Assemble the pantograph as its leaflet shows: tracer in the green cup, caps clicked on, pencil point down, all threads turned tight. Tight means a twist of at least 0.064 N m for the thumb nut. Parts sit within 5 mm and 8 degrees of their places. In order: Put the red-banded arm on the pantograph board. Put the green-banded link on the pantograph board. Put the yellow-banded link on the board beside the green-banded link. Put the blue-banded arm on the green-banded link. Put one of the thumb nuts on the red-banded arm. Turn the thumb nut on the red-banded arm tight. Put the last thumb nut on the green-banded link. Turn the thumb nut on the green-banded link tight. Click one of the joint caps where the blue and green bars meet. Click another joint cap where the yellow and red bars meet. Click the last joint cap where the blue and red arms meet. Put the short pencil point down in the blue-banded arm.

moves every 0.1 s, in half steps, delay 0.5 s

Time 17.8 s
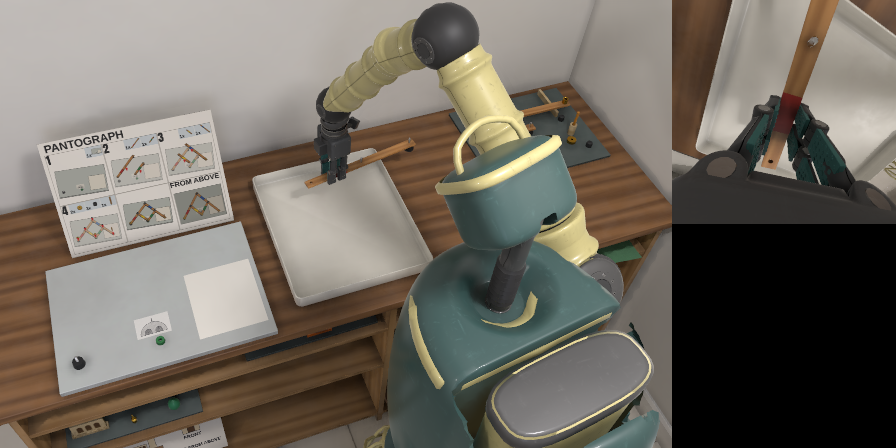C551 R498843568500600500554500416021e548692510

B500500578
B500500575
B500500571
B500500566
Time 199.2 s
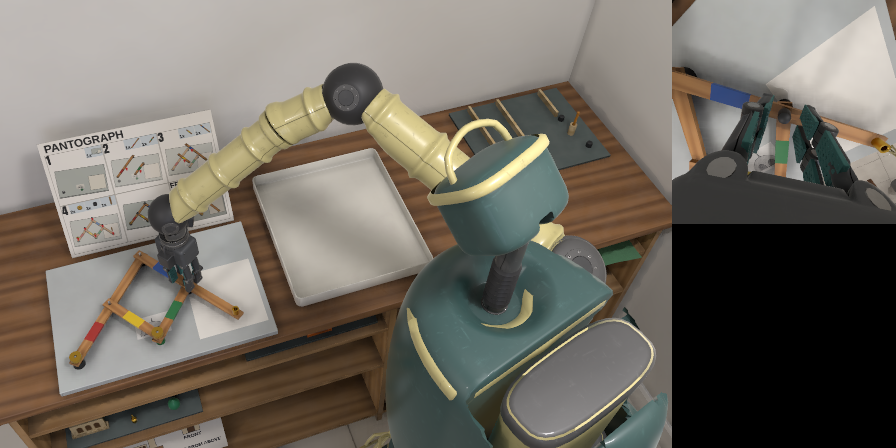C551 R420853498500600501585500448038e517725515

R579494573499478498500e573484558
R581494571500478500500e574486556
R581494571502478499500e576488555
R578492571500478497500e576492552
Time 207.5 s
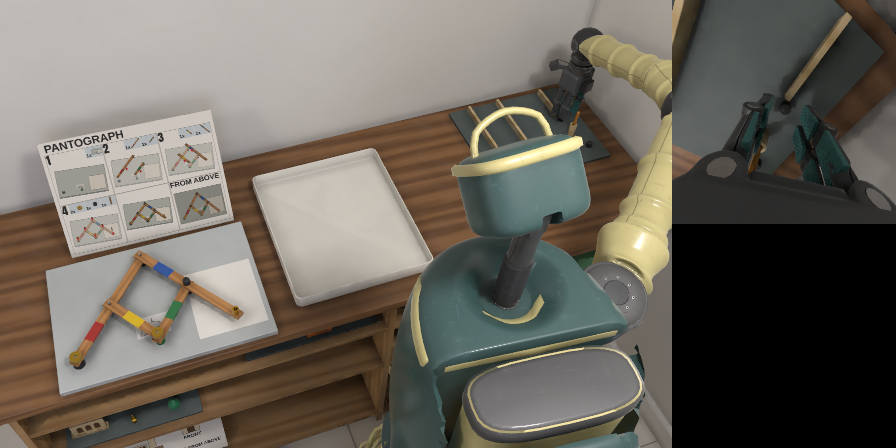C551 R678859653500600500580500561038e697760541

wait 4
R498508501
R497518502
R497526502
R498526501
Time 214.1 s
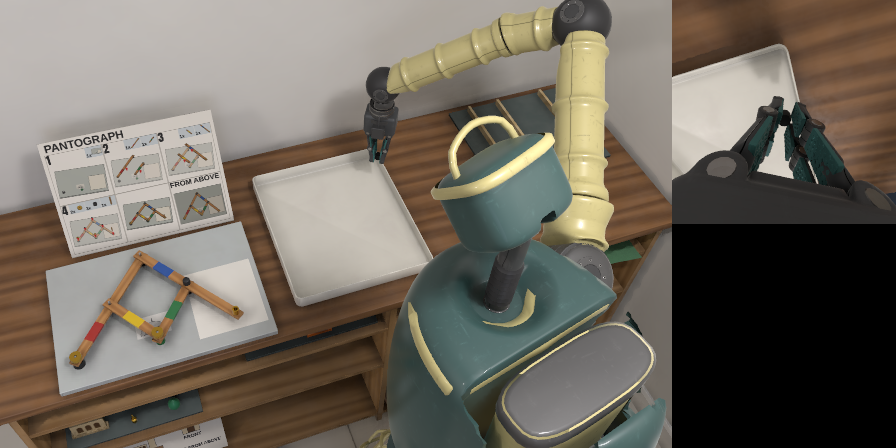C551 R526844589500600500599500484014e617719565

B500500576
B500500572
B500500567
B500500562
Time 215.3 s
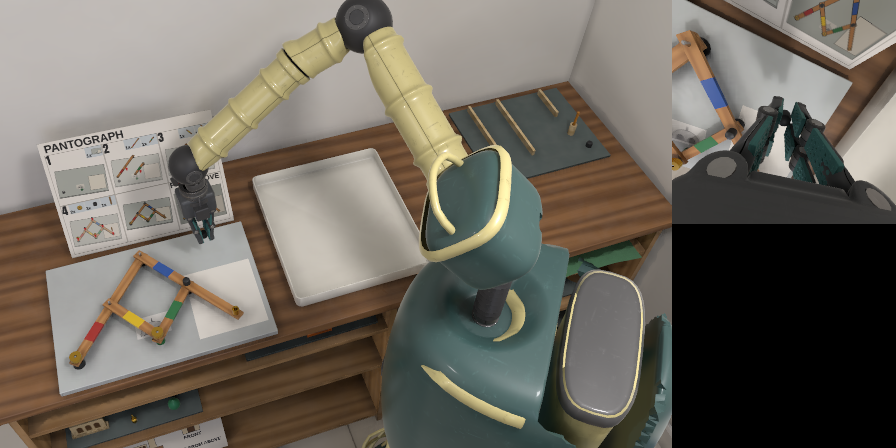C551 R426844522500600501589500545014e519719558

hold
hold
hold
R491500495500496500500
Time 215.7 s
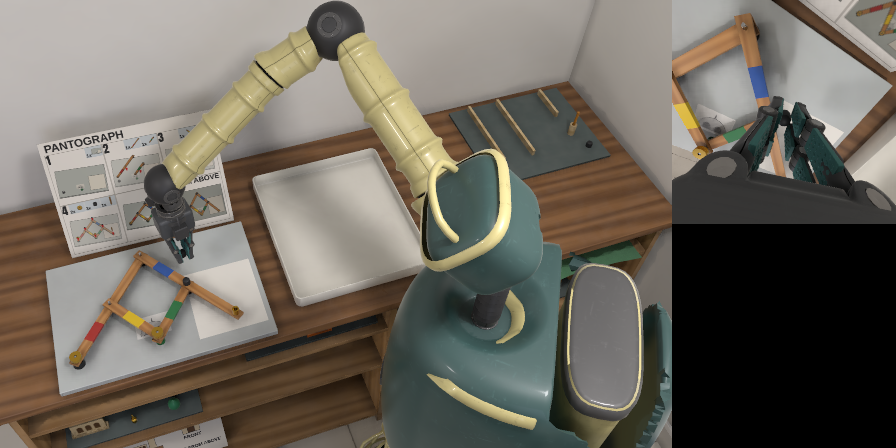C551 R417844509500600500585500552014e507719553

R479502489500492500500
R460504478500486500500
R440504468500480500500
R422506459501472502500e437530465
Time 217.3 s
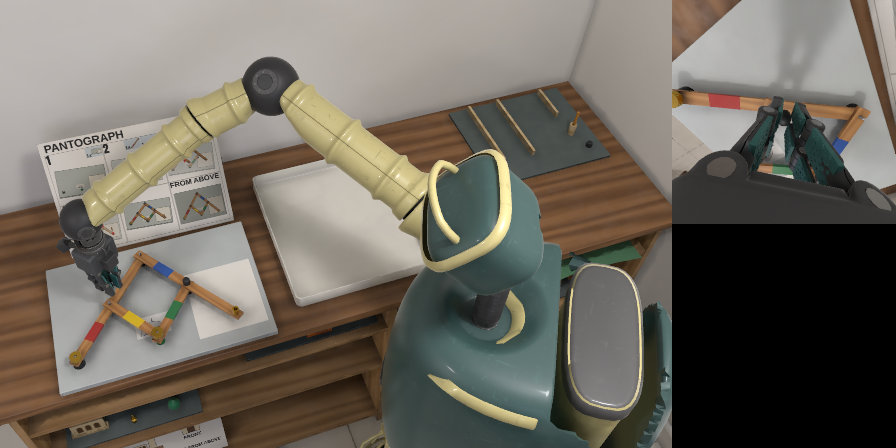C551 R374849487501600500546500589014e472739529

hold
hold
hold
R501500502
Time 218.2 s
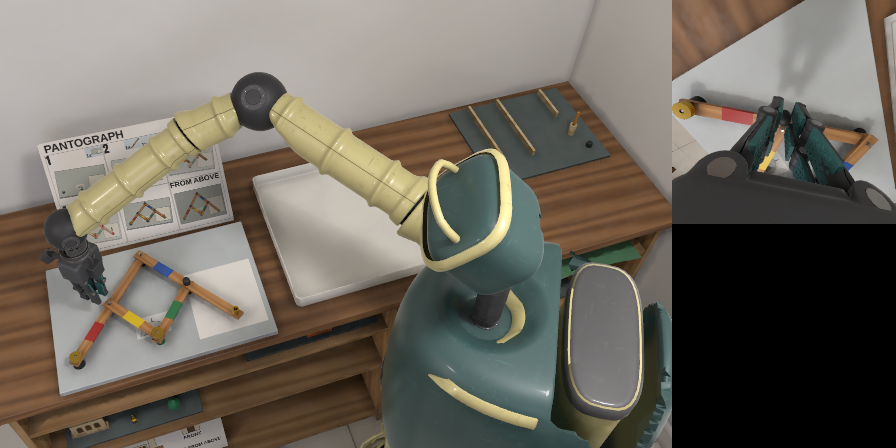C551 R368851485499600500540500592014e469742526

R499500498
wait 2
R514498495
R527498492499500498500
R532500493
R531502494
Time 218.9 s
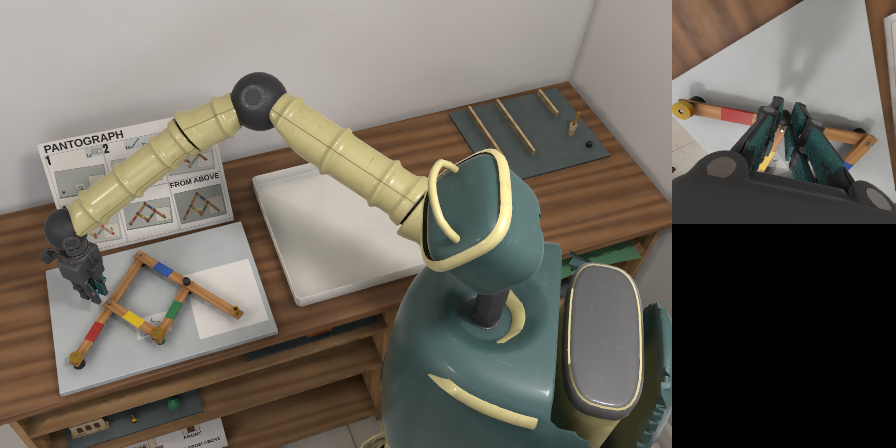C551 R368851485499600500540500592014e470742526

R521506494
R508508497502500499500e501508504
R502506499e498508501
hold
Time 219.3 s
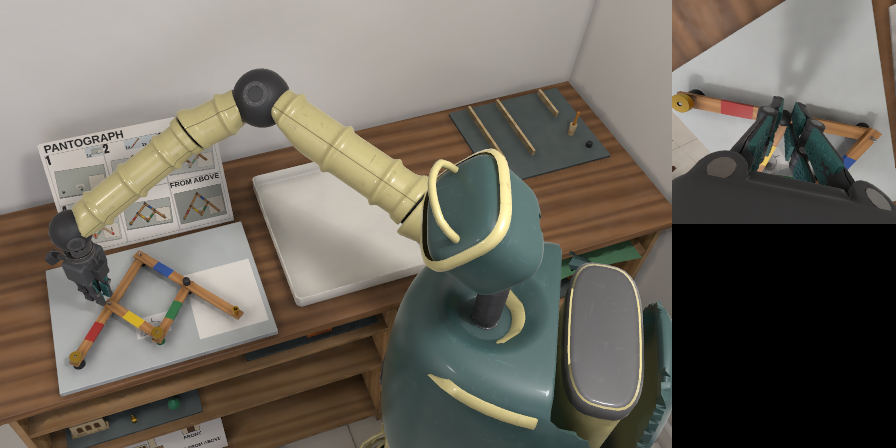C551 R373851484500600500540500592014e471740528

hold
hold
R500504500
R500510500
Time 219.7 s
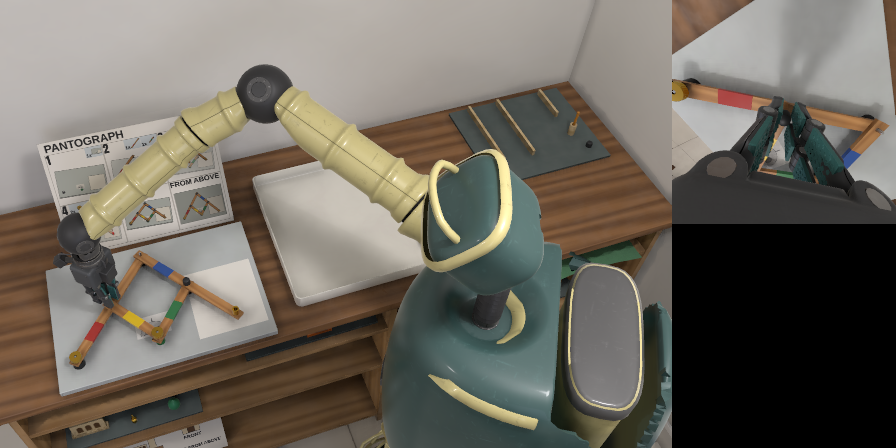C551 R376853483500600500540500592014e472739529

R500512500
R500512500
R500514500
R499516498
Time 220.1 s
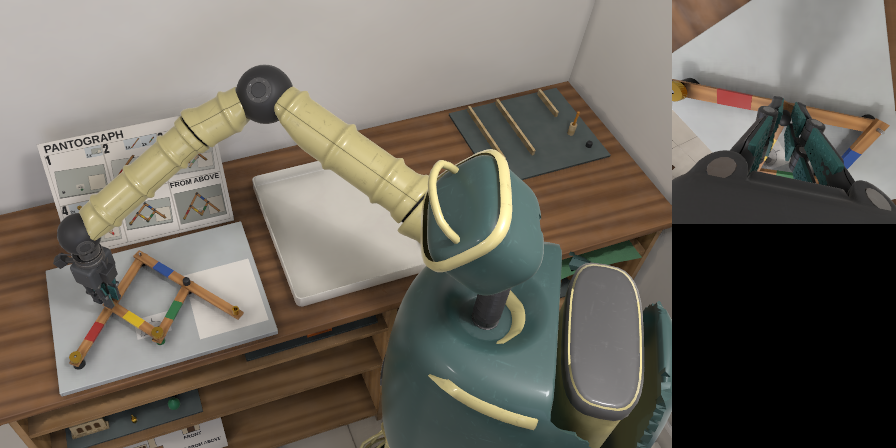C551 R376853483500600500540500592014e472740528

R499514498
R499514498
hold
hold
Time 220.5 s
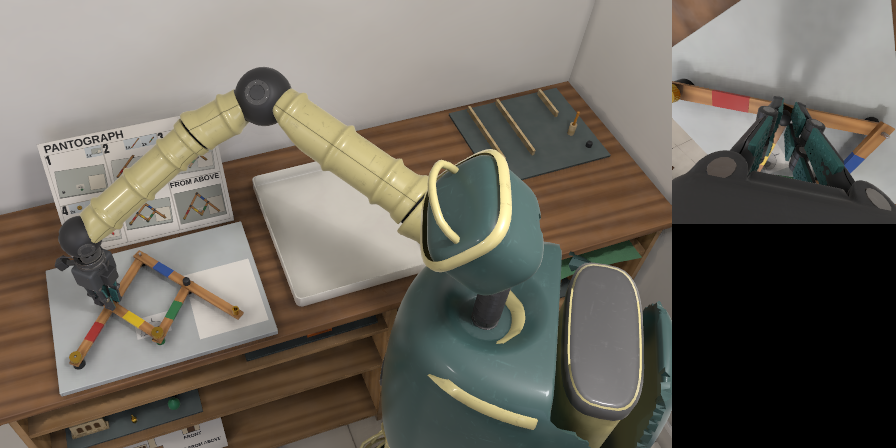C551 R376856483500600500540500592014e471741528

R500508500
R502500499
R500494497
R499492498
R500492500
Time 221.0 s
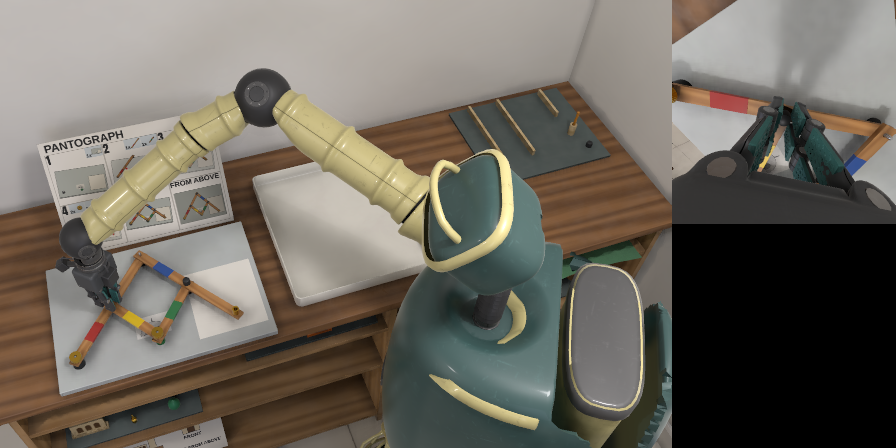C551 R376856483500600500540500592014e471741528

R501496502
hold
hold
hold
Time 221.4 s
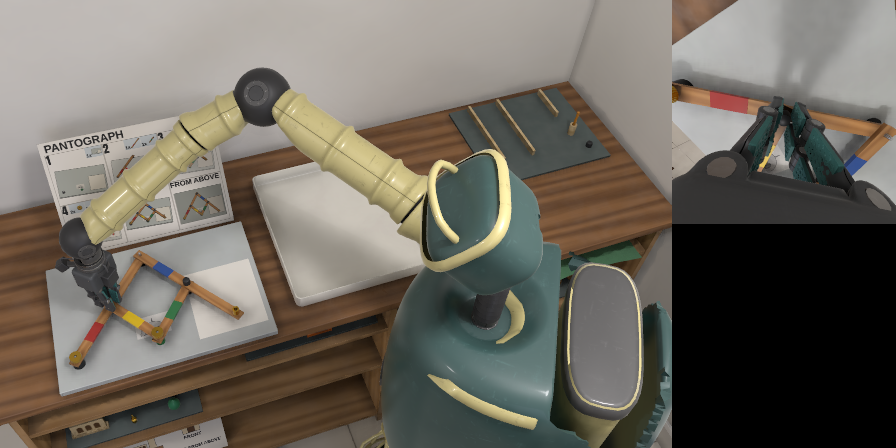C551 R376856483500600500540499592014e471740528

R500500500
R500504500498500501524
hold
R500500497
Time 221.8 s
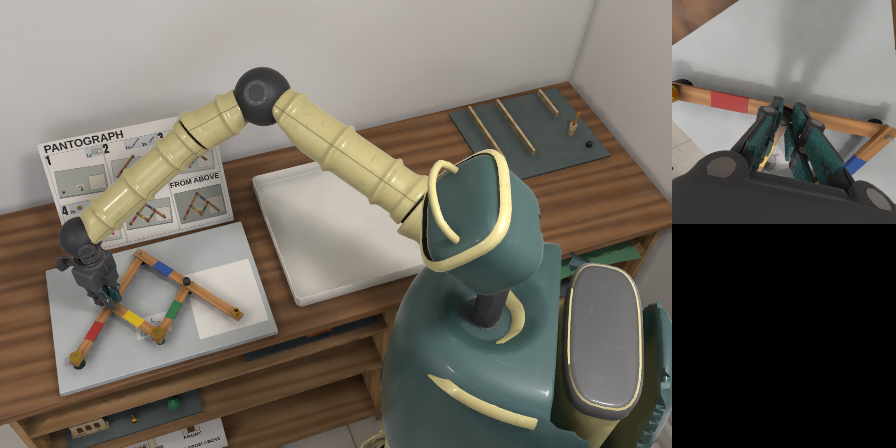C551 R376856483500600501540499592014e471740528

hold
R500498497
R500488500e501502504
R503478500
R515476509500504500500
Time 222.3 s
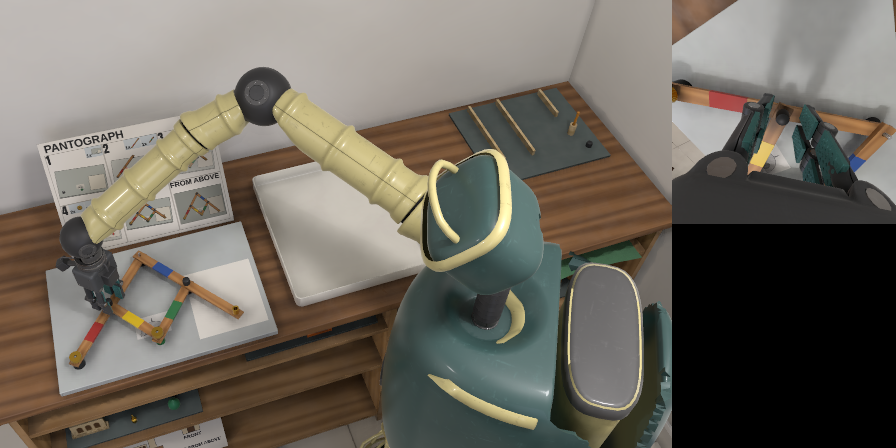C551 R376856483500600500540500592038e471740528

R531476517500510500500
R553478532500518500500
R572482543500524500500e554464549
R582486550499526498500e563464555
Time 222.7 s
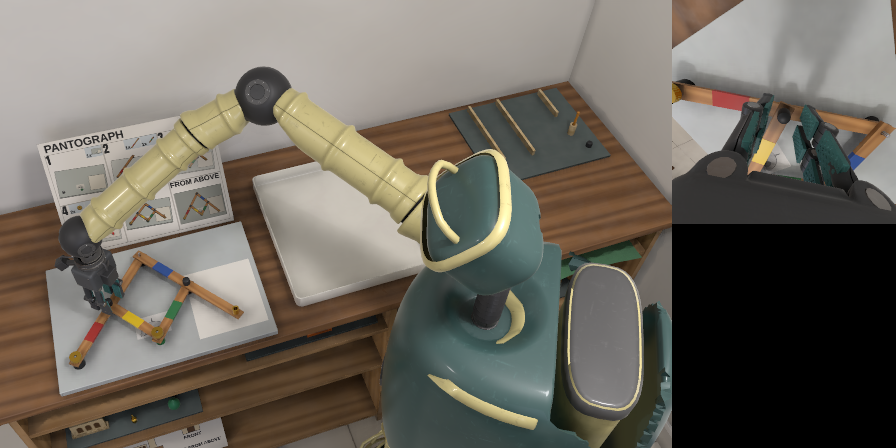C551 R376854483500600500540500592038e472740528

R586488552499528498500e566464552
R584488549500528497500e565468548
R577490544500524497500e562472543
R565492538500520500500e553478535
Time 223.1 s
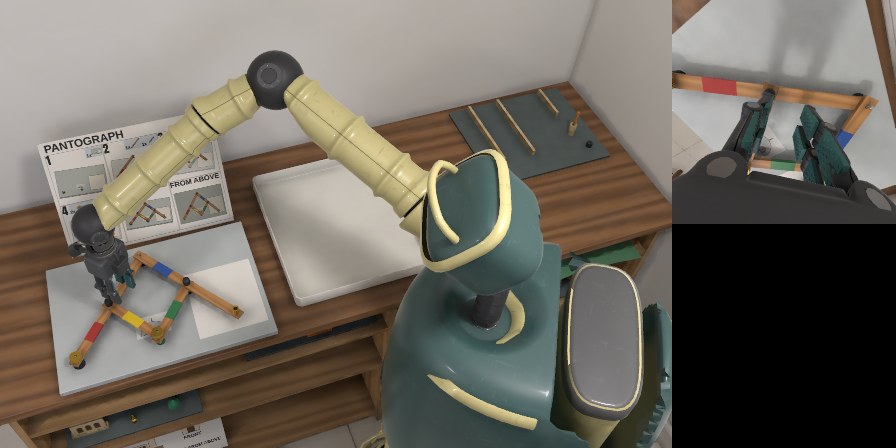C551 R387849490499600500551500586038e481732536

R551494533502516499500e545482528
R538494523500512497500
R527496515500510497500
R515498509
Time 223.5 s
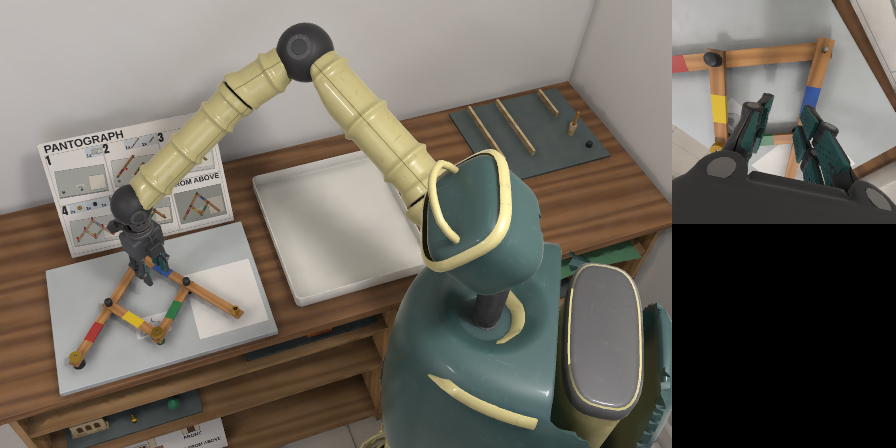C551 R405847500500600500567500574038e496725547

R509498505500502500500
R504500502500502500500
hold
hold
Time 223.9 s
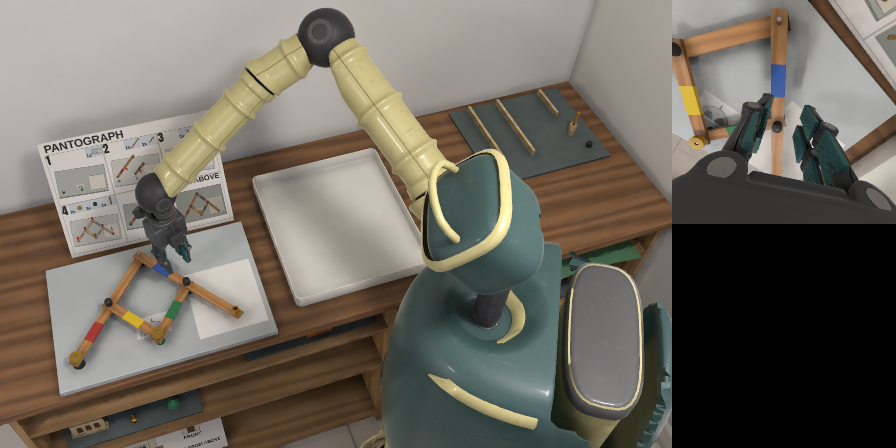C551 R414846506500600500575500567038e503722552

hold
hold
B500500496
B500500489
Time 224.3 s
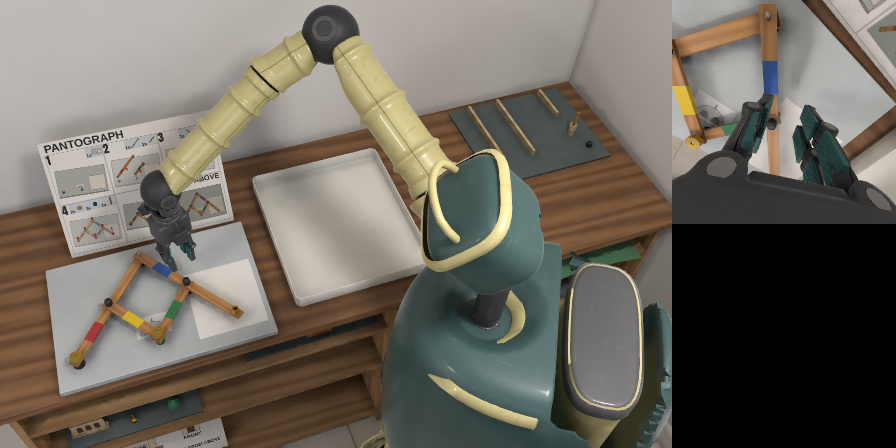C551 R415846507500600500576500565038e505721552

B500500480
R504498502 B500500471
B500500463
B500500456
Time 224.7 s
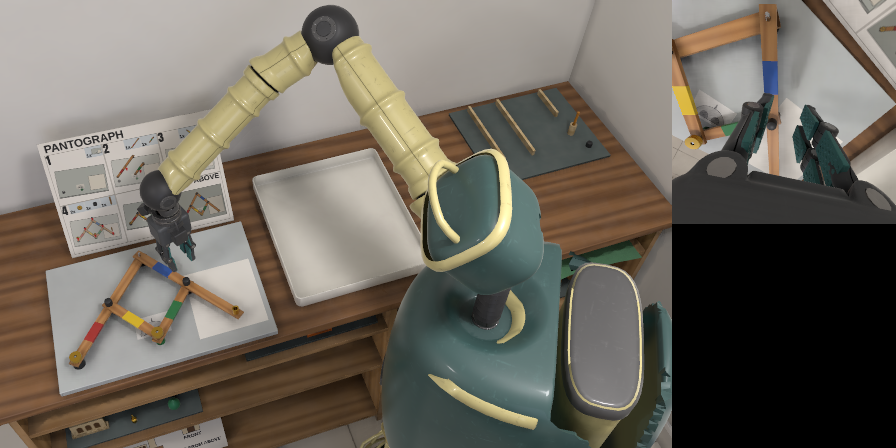C551 R415846508500600500576500565038e505721553

R500500500 B500500449
B500500443
R503498500 B500500437
R503498500 B500500431
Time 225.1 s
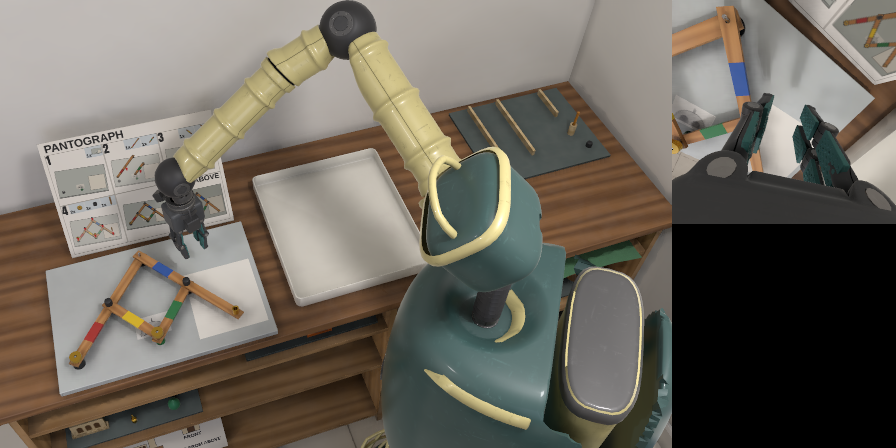C551 R425846521500600500581500559038e518721558

B500500427
B500500424
B500500422
B500500420
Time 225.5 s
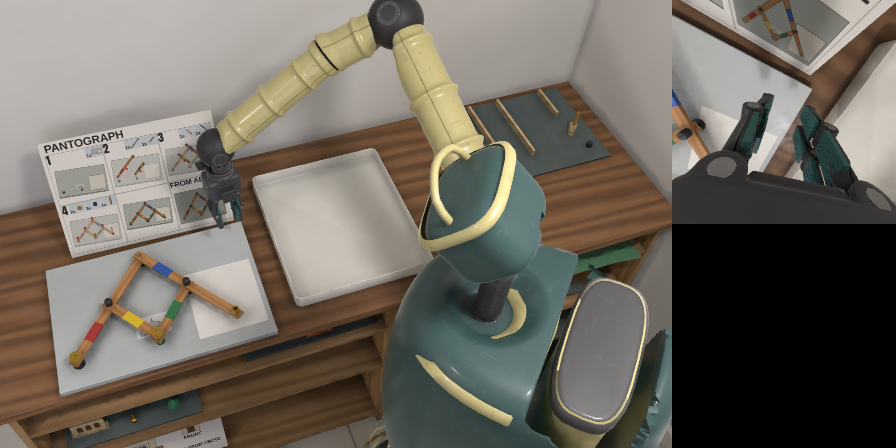C551 R448846546500600500590500544038e546721567

B500500419
B500500419
B500500419
B500500422
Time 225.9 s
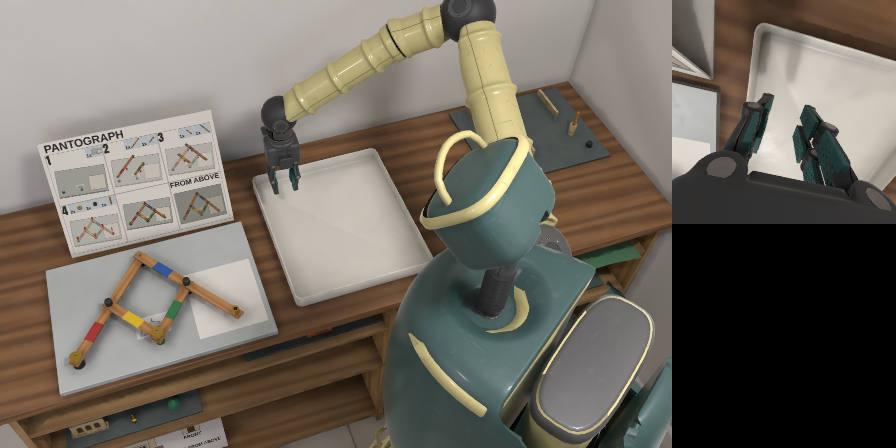C551 R485846573500600500598500522038e586721570

B500500425
B500500428
B500500433
B500500438
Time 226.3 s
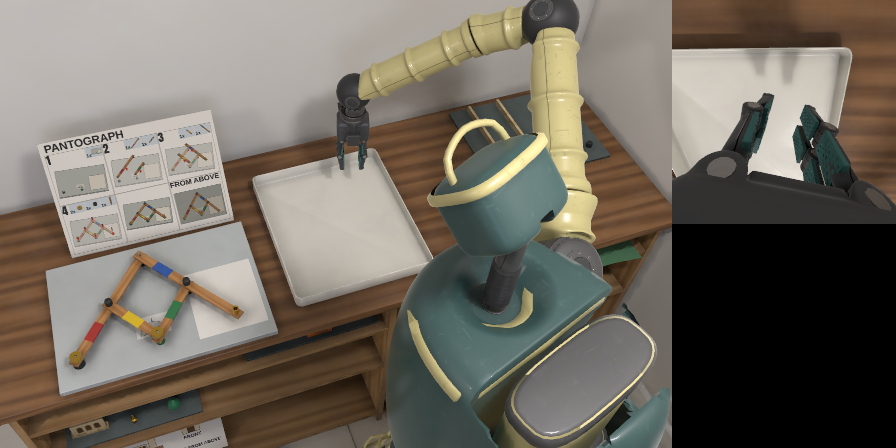C551 R531846590500600500600500497038e627721563

B500500444
B500500450
R497500500 B500500457
B500500465
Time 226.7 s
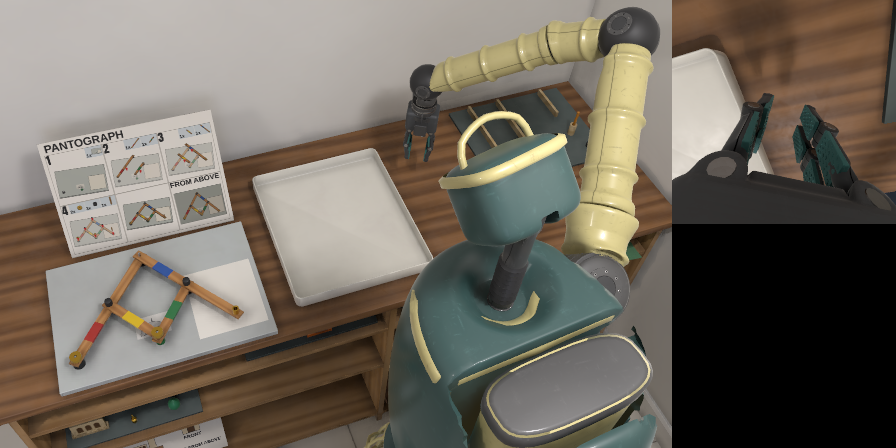C551 R574846596500600500597500475038e662721549

R496500501 B500500473
B500500481
R497498500 B500500490
R497498500
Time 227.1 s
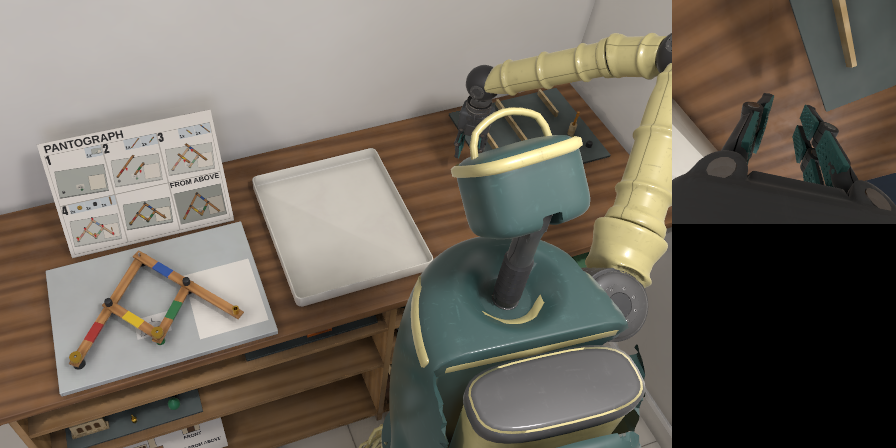C551 R604846595500600500592500460038e684721534

hold
R497500500
hold
hold
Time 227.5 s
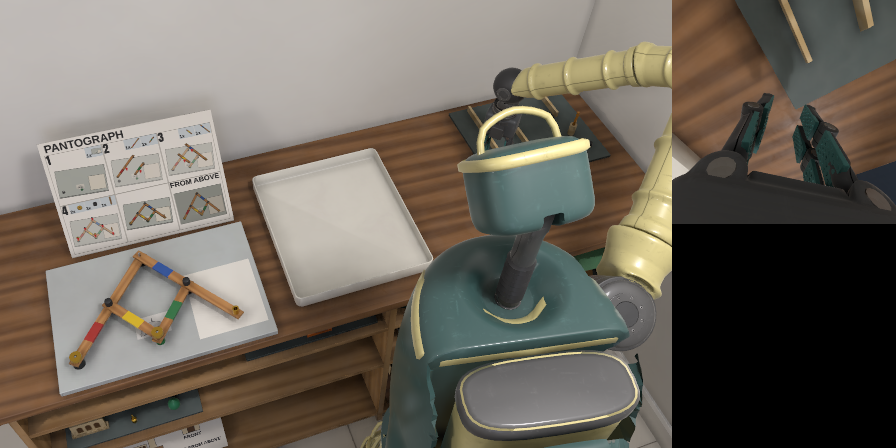C551 R616846593500600500589500455038e691721527

R500490500
R500482500
R507482502500502500500
R519488508500504500500
R542496518500508500500e526506488
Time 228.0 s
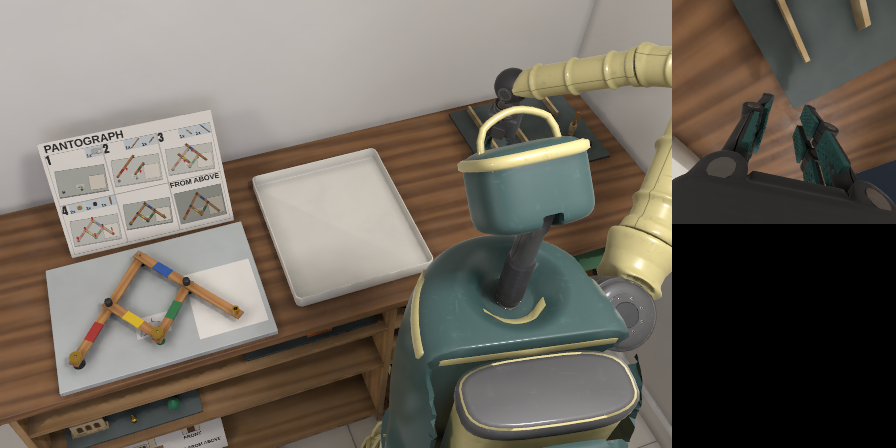C551 R615846593500600500589500455038e691721528

R564500526500514500500e536514485
R581500533500516500500e541514481
R592498537500518500500e542516480
R596498539500520500500e541518481
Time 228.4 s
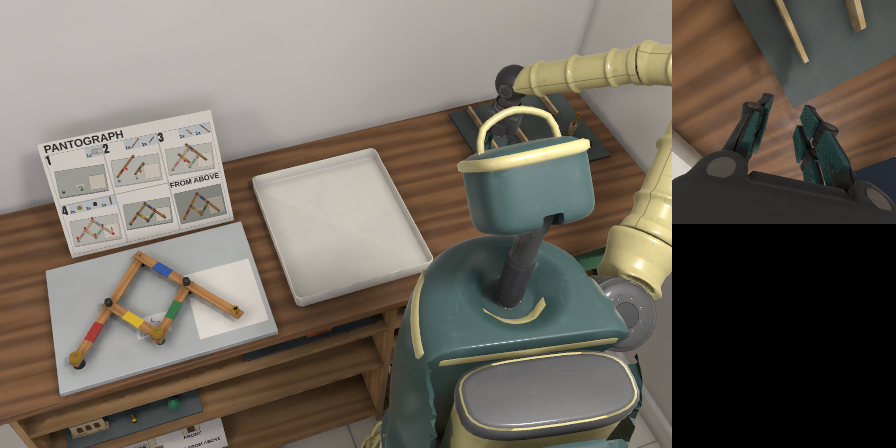C551 R616843594500600500589500454038e691720526

R595500538500520500500e538518483
R594500539500520497500e532518485
R596500539500520497500e529520488
R596500539502518499500e527518486
